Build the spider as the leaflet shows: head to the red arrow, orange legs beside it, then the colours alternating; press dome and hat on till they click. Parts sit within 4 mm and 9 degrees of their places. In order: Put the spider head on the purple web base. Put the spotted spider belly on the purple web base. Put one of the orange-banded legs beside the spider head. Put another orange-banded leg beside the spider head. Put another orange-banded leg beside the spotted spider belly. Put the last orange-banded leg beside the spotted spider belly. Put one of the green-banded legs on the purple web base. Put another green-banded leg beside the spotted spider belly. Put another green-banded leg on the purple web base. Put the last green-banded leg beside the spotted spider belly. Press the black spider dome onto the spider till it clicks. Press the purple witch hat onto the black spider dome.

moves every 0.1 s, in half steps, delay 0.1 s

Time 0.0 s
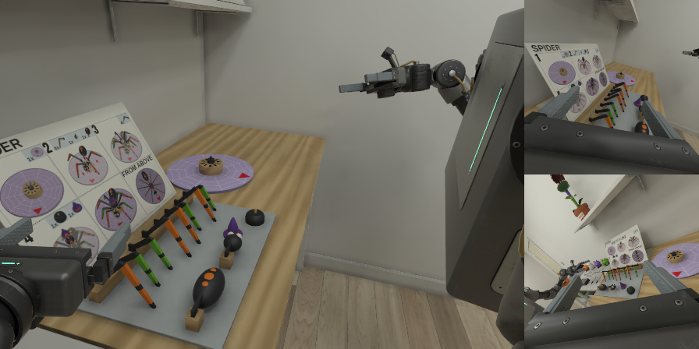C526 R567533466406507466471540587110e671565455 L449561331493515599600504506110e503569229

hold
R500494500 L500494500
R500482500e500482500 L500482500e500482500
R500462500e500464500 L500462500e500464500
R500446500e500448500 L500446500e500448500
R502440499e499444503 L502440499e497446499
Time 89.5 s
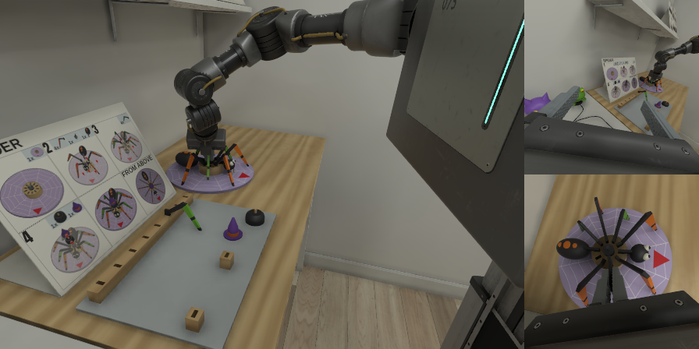C526 R466600482496582557600500507005e509505465 L449544273455515588589504545110e539552200

R500502500
R499506498
R499510498
R499512498
R502514499
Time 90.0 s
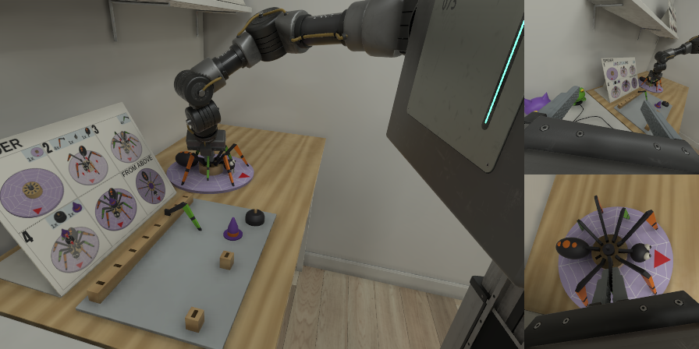C526 R466601481496582557600500507005e509506464 L449544273455515588589504545110e539552200

R502514499
R502514499
R500512500
R500512500
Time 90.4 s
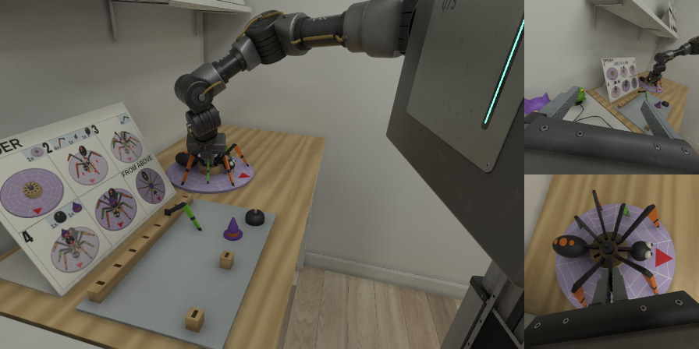C526 R466604481496582558600500507005e509508463 L449544273455515588589504545110e539552200

R500512500
R500510500
R500506500
hold
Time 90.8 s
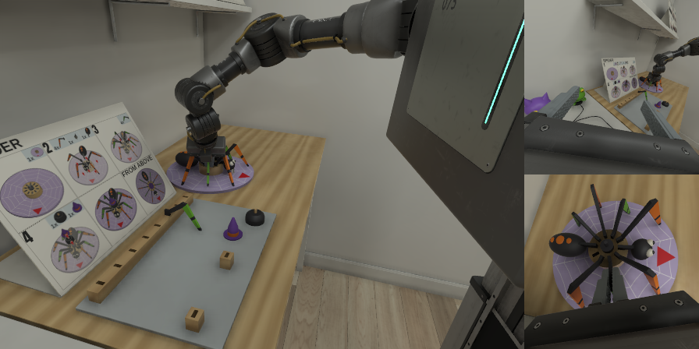C526 R466606481496582557600500507005e508509463 L449544273455515588589504545110e539552200

hold
R500502500498500501510
R500500500500500500508
hold
R500496500500500500500
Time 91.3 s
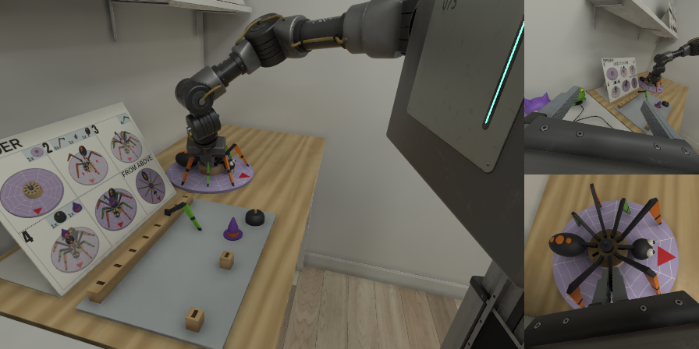C526 R466606481496582558600500507013e508509463 L449544273455515588589504545110e539552200

R500482500
R500464500
R501448497499502503500
R500442491498506504500e502460508
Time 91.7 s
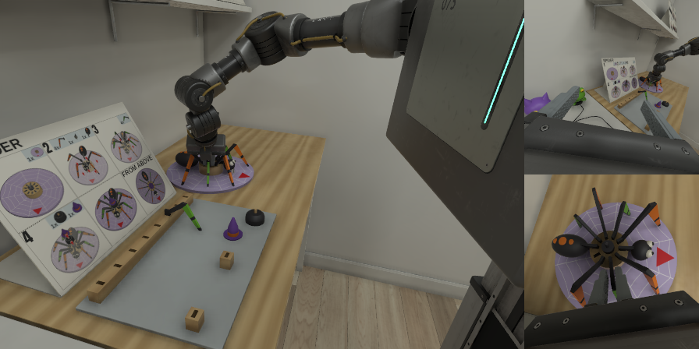C526 R466602481496582557600500507013e509506465 L449544273455515588589504545110e539552200

R499456473494518510500e489458493
R495476455491532517500e480468481
R493494431484546525500e476480474
R491500415479558528506e479488475
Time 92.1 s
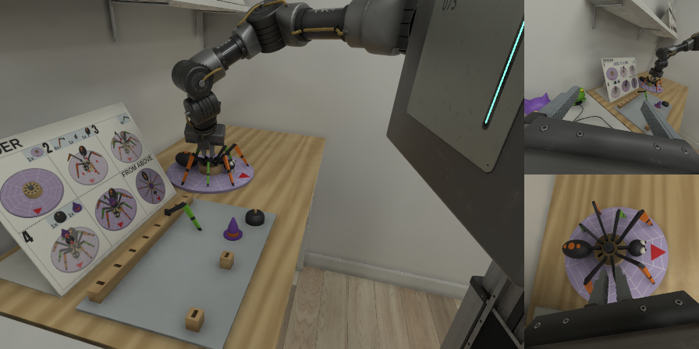C526 R466595476497584554599509493013e507499463 L449544273455515588589504545110e539552200

R491504404475564528500e477484472 Le502494499
R493504403471566526500e480488477 Le501496497
R492504401469568522500e485496481
R492502401467570519500e487494485
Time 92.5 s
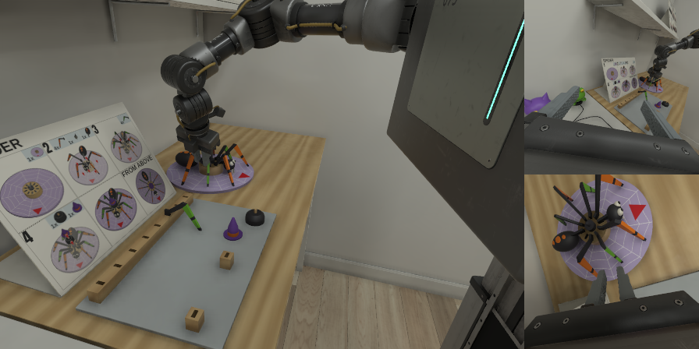C526 R464595458500591540585521452019e503498458 L449544273455515588589504545110e539551200

R491500399468570513500e486494480
R491500399469572511500e487502482
R493500398471576505500e484502477
R494502400473578501500e481506474
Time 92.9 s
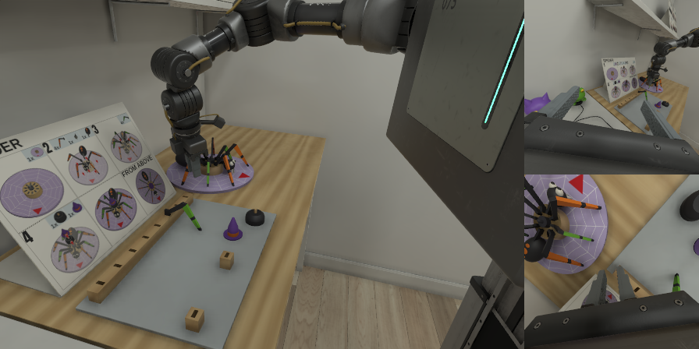C526 R462596439506598520552514416019e500498454 L449544273455515588589504545110e539551200

R492500401479580496500e478502462
R493500403483580491500e476508458
R494498413489574488500e476514458
R496500429492564486500e481522463
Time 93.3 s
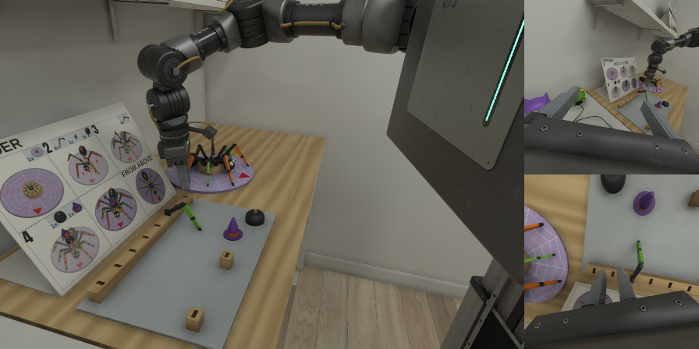C526 R460596420514599502503502400019e496499447 L449544273455515588589504545110e539552200

R497498451496546489500e489516472
R501502474499526494500e490508483
R501500490
R501498497500502500500
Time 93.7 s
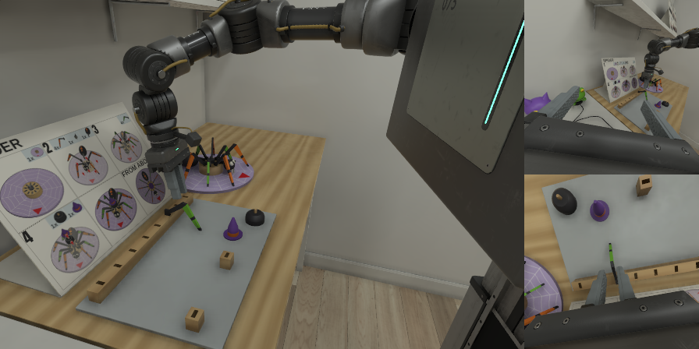C526 R460596412520598495476500403019e494501443 L449544273455515588589504545110e539552200

hold
hold
hold
R500512500
R500524500
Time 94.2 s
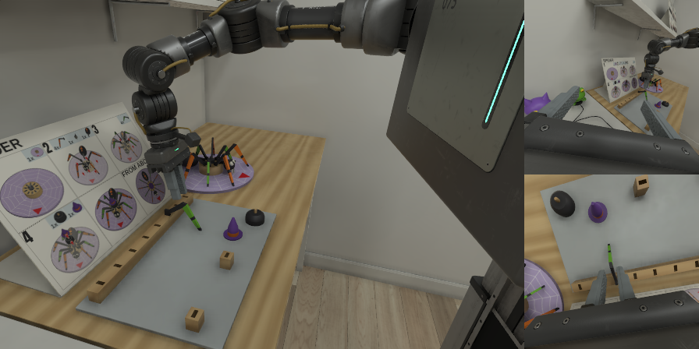C526 R460596412520598495476500403019e494501443 L449544273455515588589504545110e539552200

R500542500
R500548500
R500546500
R500536500
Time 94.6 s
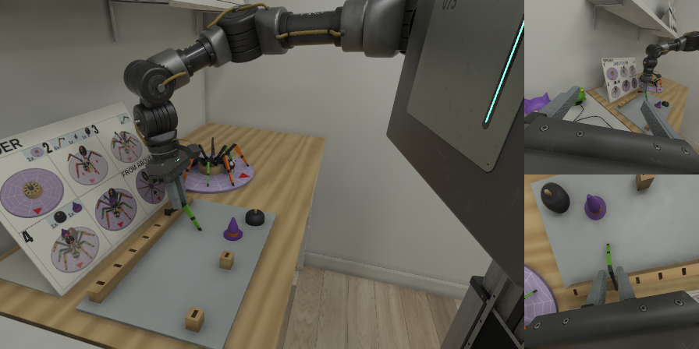C526 R460604412520598495476500403019e493507441 L449544273455515588589504545110e539552200

R500522500
hold
R500500500
R500498500500500500480
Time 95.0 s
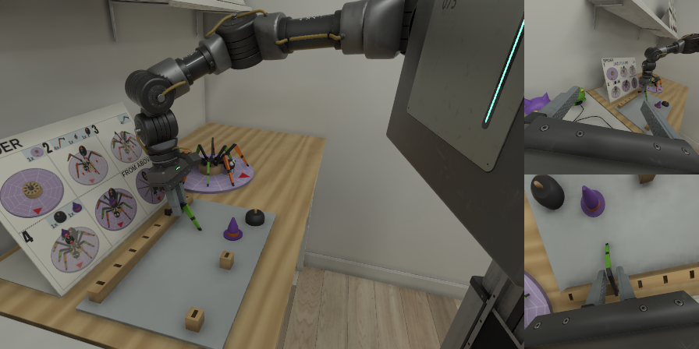C526 R460607412520598495476500403019e493509440 L449544273455515588589504545110e539552200

hold
R500500500
hold
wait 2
R500480500
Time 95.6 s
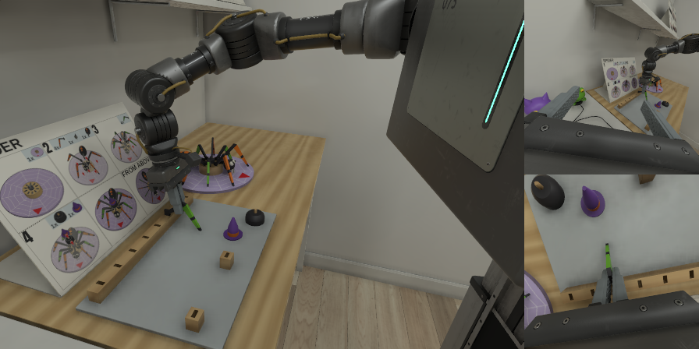C526 R460607412520598495476500403005e493508440 L449544273455515588589504545110e539552200

R501458502
R499436503500496500500
R500432509501490502500
R497448520501472506500
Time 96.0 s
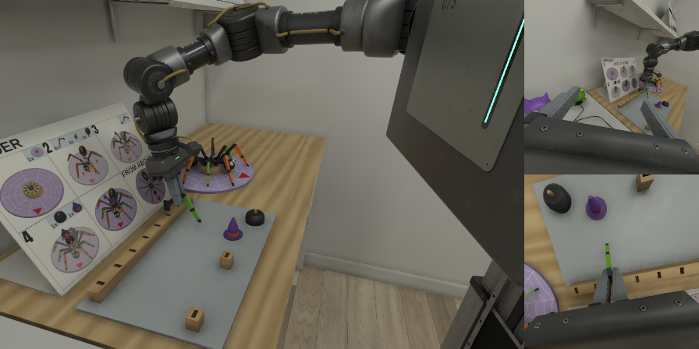C526 R460597412519598496478500402005e494502443 L449544273455515588589504545110e539552200

R495472535504454511500e506462519
R491490549506436515500e509464520
R489494557509426516500
R489496562511418515500
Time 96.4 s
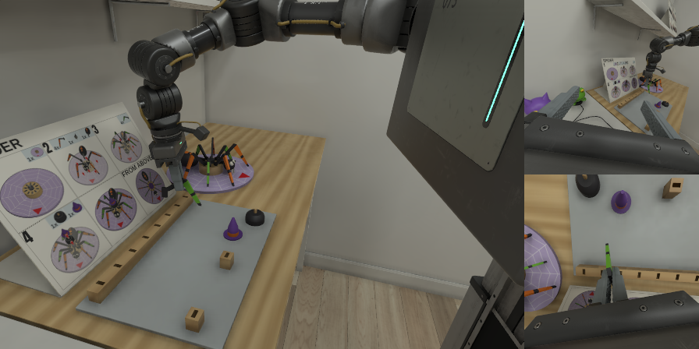C526 R458593420511599505515503401005e496496447 L449544273455515588589504545110e539551200

R489492562513418515500
R489490562515418514500
R489490562516418512500
R489490562518418508500e526486538
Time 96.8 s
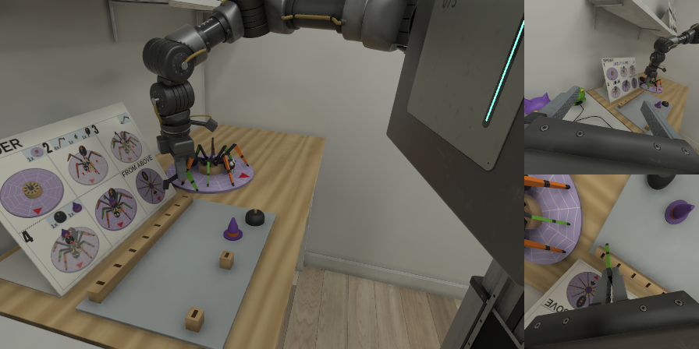C526 R457592432496599516563515424005e499491453 L449544273455515588589504545110e539551200

R488488560518420508500e531490542
R488486560520422507500e533504546
R488484560521422504500
R490486559522420502500
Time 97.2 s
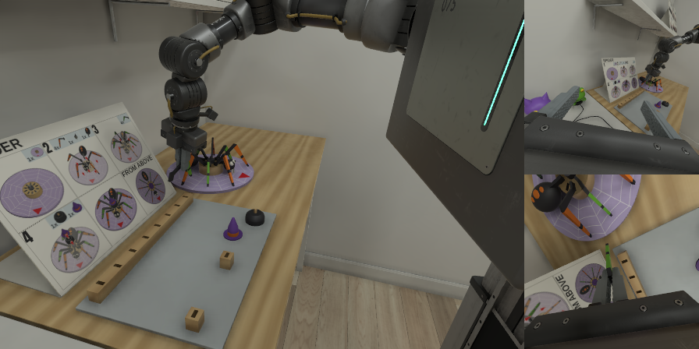C526 R454589443482596523591525467005e505490461 L449544273455515588589504545110e539552200

R490486559522420502500e541500548
R490486556521422500500e548504551
R490486556522424499500
R490486556521422497500e553504548
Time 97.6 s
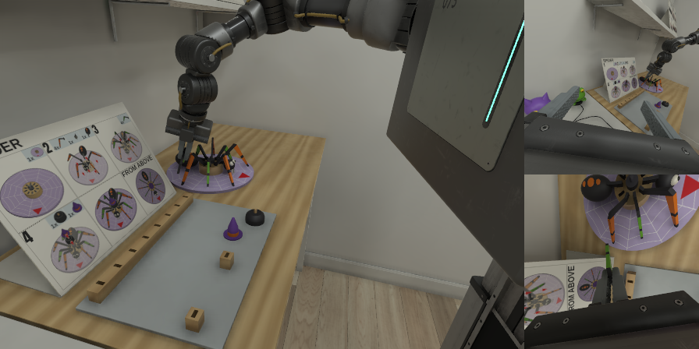C526 R453587454470593524595525519005e514490470 L449544273455515588589504545110e539551200

R490484556520422495500e552506546
R492484555519424494500e552500542
R492486555518424492500e548496535
R494488554517424490500e543502531
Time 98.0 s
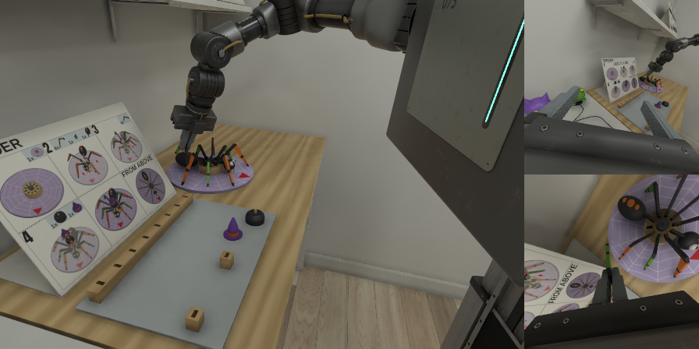C526 R451584464464591519574516565005e523490477 L449544273455515588589504545110e539551200

R494490554516422488500
R494490554515422487500
R494492554513422486500e519506512
R495492551510424485500e507502505
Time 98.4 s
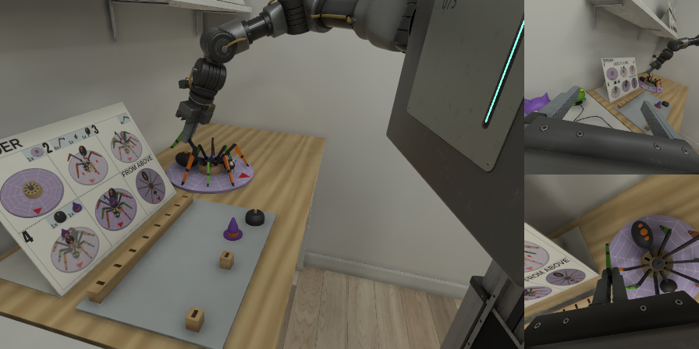C526 R450582474464593509535504594005e528490481 L449544273455515588589504545110e539552200

R497496552509424483500
R499510551506424483500
R500532548505428481500e456522472
R499562542503436485500e447546463
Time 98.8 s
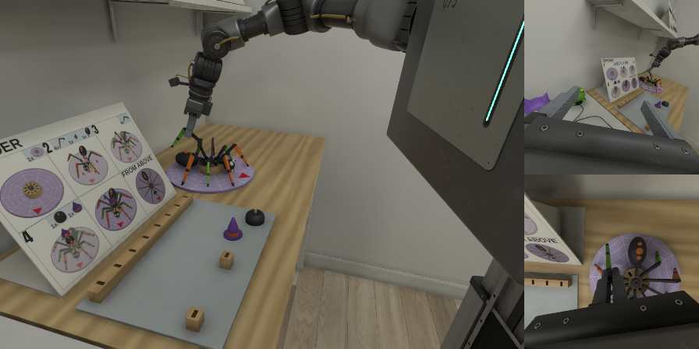C526 R450584484473596498486499599005e525491478 L449544273455515588589504545110e539551200

R498586533502450487500e443568457 Le499504503
R500588521501470493500
R501574511501486497500
R500538504502496499500
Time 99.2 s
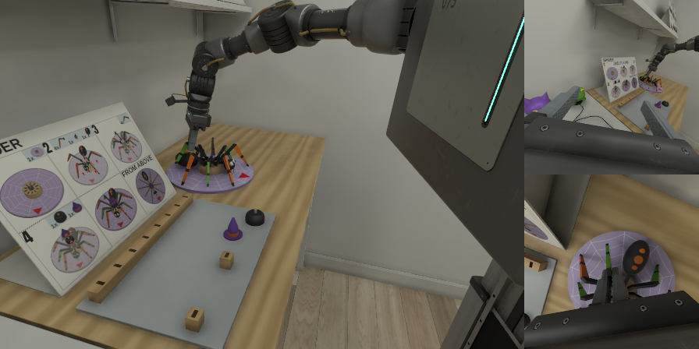C526 R450599489481598492464500593005e516503472 L448544273455515588589504545110e539552201

R503516501
R502500499500500500500
hold
hold
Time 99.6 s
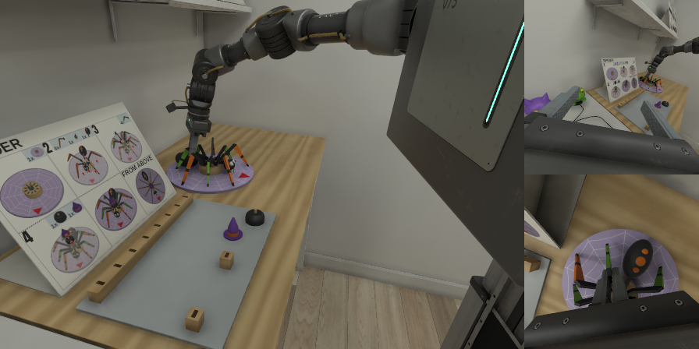C526 R450601489481598492463500593005e515505471 L449544273455515588589504545110e539552200

hold
R500500500
R500502500
R499506498
R500510500
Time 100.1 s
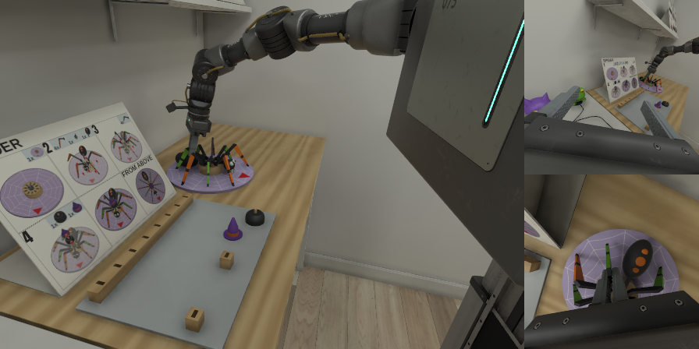C526 R450602489481598492463500593005e515505470 L449544273455515588589504545110e539552200

R498512501
R500512500
R500514500
R500514500
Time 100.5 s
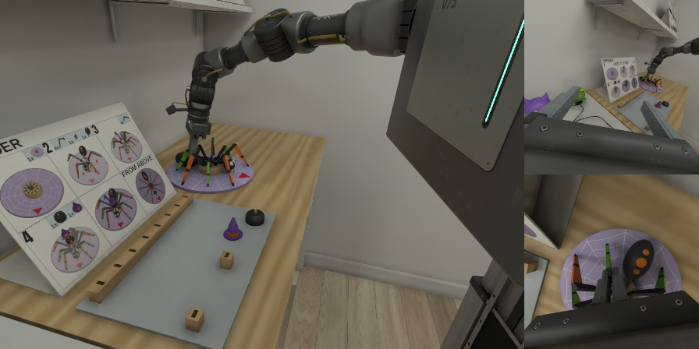C526 R450604489481598492463500593005e515507470 L449544273455515588589504545110e539552200

R500512500
R500512500
R499510498
hold
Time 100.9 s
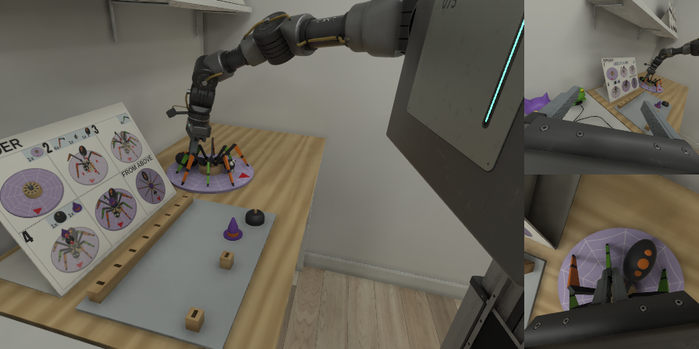C526 R450606489481598492463500593005e514509469 L449544273455515588589504545110e539552200

R500500500
hold
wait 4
R500500500500500500510
R500500500500500500509
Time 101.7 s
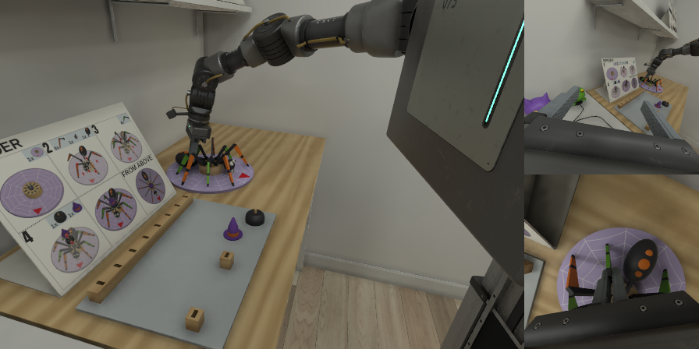C526 R450607489481598492463500593005e514509469 L449544273455515588589504545110e539552200

hold
hold
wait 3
R500480500
R500448500
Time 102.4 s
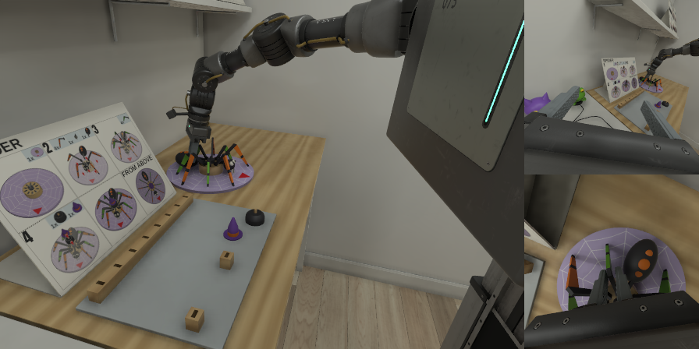C526 R450607489481598492463500593014e514508469 L449544273455515588589504545110e539552200

R505414493500498500500
R513394483499498503500
R532406463499496505500
R553440440496494509540
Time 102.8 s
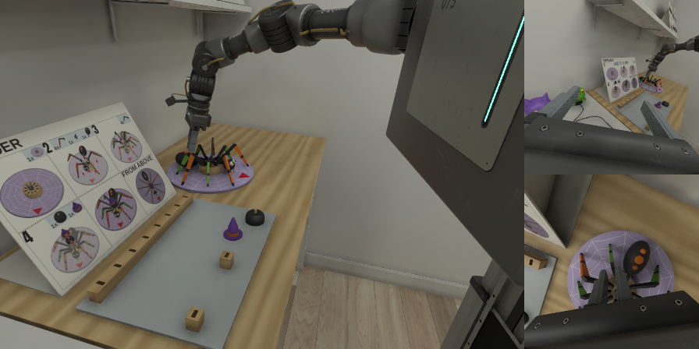C526 R451591487480598492462500593014e522495477 L448544273455515588589504545110e539552201

R572476416493490511540
R582492401490488515540
R586498393491488517540
R589498389491488517539
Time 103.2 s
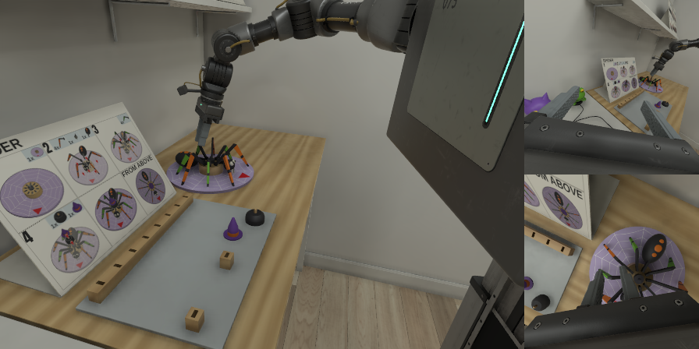C526 R464585471472595487457499590042e541493488 L449544273455515588589504545110e539552201

R591498389488488516500
R589498389488488516500
R590500391488488516500
R590500391488488516500
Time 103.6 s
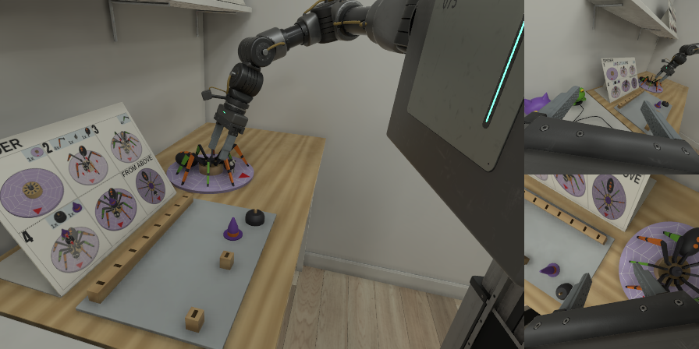C526 R480585451464591480450499587074e556497493 L449544273455515588589504545110e539552200

R590508391487488514500
R588522392487488514500e532516507
R581550403489490513500
R566578421491492512500
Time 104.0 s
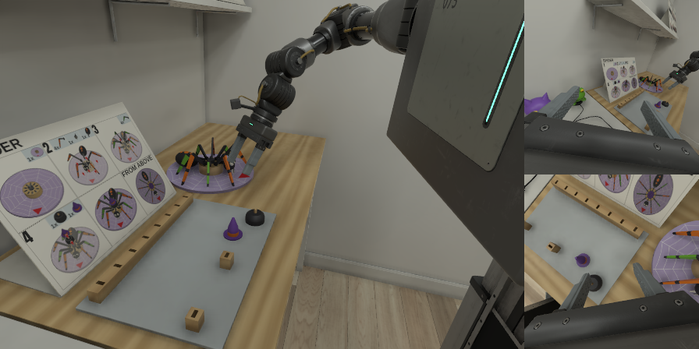C526 R497587430457585471444500583074e563500494 L449544273455515588589504545110e539552200

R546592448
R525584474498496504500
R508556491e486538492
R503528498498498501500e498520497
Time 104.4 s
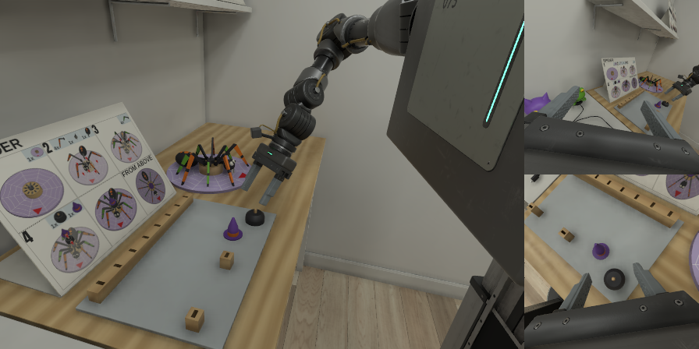C526 R504603421454582467441499581074e558509492 L449544273455515588589504545110e539552200

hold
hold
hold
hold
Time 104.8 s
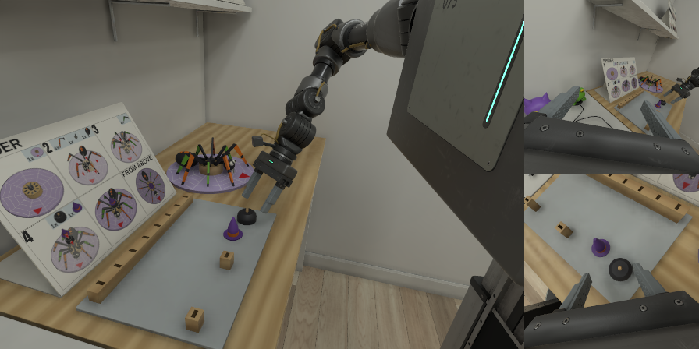C526 R504604421454582466441500581074e558509492 L449544273455515588589504545110e539552201

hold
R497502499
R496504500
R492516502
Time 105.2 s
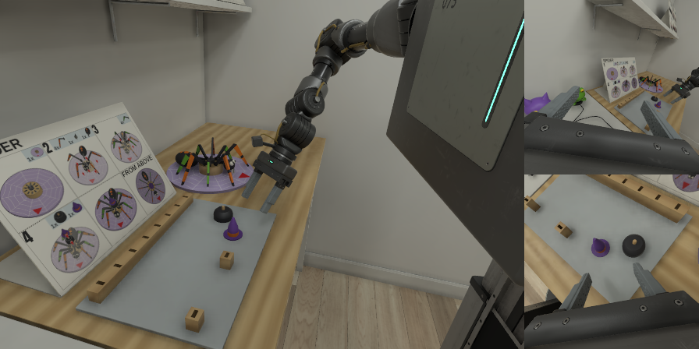C526 R504605421454582466441500581074e558510492 L449544273455515588589504545110e539552201

R492530502
R497542502
R501546502e493532492
R501538502
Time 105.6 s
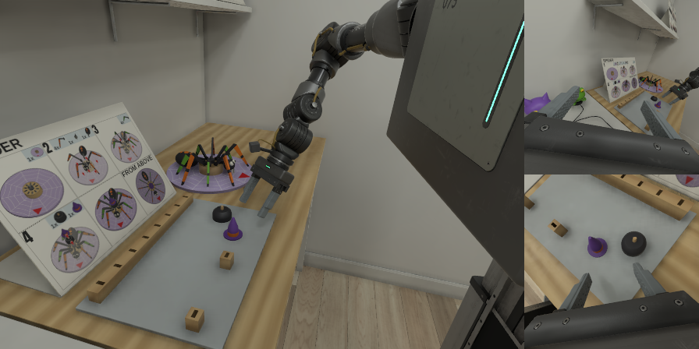C526 R503611421454582466441500581074e555514490 L449544273455515588589504545110e539552200

R500528500
R500514500
hold
R500502500
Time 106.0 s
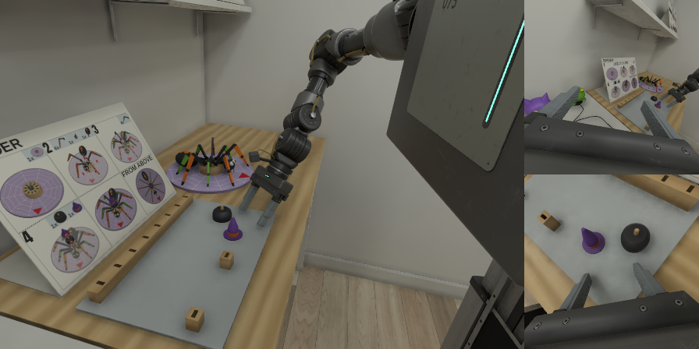C526 R503615421454582466441500581074e555516490 L449544273455515588589504545110e539552200

R500500500500502500465
hold
hold
hold
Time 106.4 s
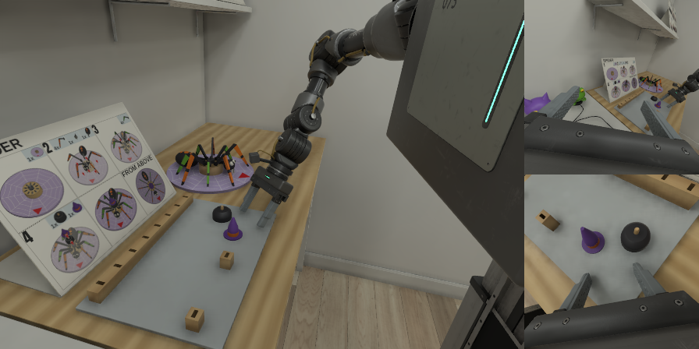C526 R503616421454582467441500581060e555517490 L449544273455515588589504545110e539552200

hold
hold
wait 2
R500484500
R500466500
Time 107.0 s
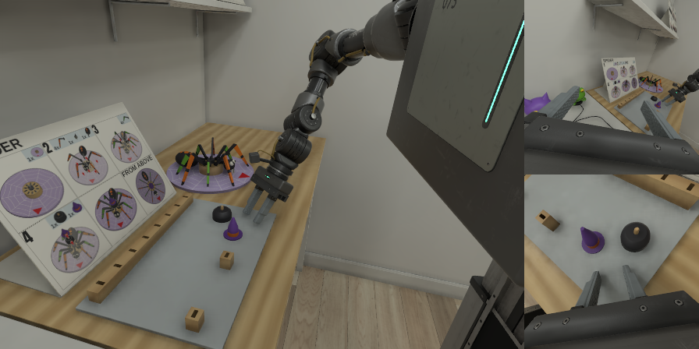C526 R503615421454582467441500581039e555516490 L449544273455515588589504545110e539552200

R497448499
R493444499500500500535
R478456501
R458476503
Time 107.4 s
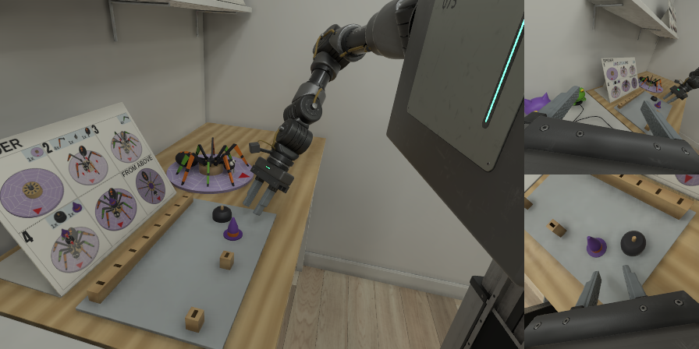C526 R502606422453582467442500581039e558511492 L449544273455515588589504545110e539552200

R436494504
R421498506
R422500505
R433498504
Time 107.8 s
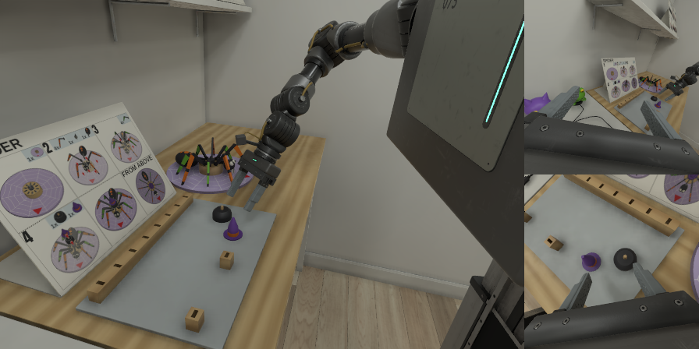C526 R490605423454582467441500581074e550511490 L449544273455515588589504545110e539552200

R455498502e466496489
R476500502
hold
hold
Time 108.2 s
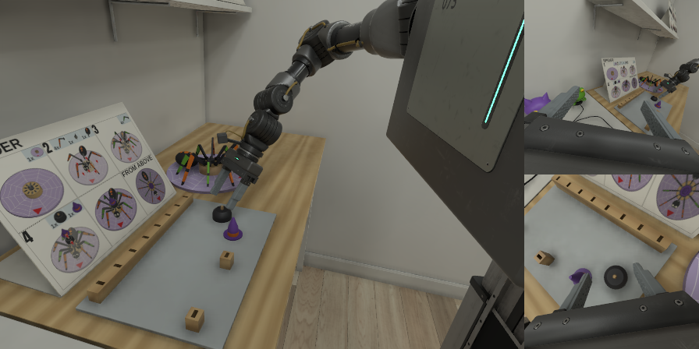C526 R482605423454582467441500581074e546511488 L449544273455515588589504545110e539552200

hold
R500510500
R500522500
R500540500
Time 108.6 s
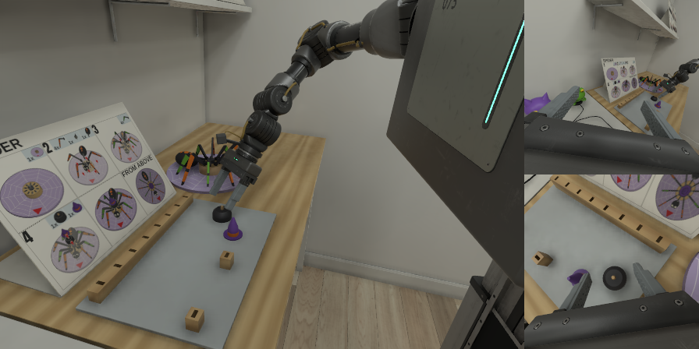C526 R482606423454582467441500581074e545512488 L449544273455515588589504545110e539552200

R500548500
R500546500
R500534500
R501520502
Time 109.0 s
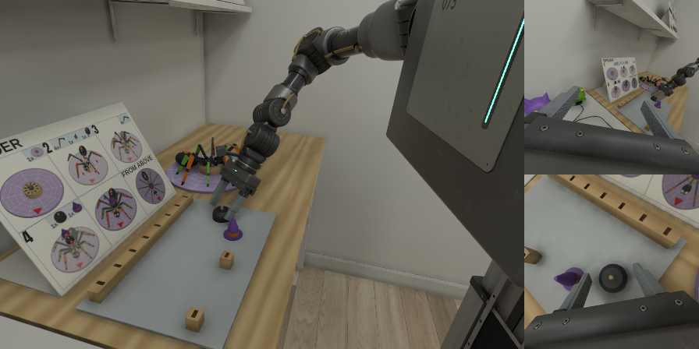C526 R482615423454582467441500581074e543516486 L449544273455515588589504545110e539552200

hold
hold
R500500500500500500465
hold
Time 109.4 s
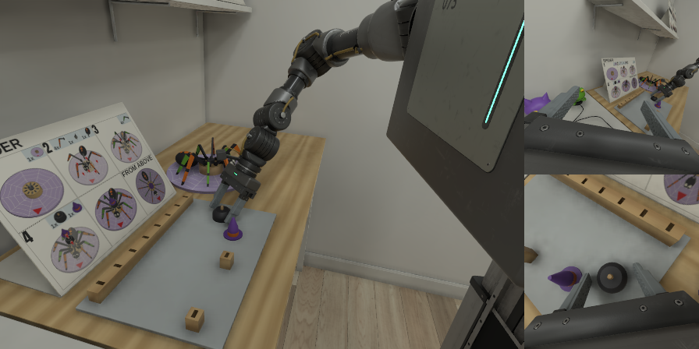C526 R482616423454582467441500581074e543517486 L449544273455515588589504545110e539552200

hold
hold
hold
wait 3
R500476500
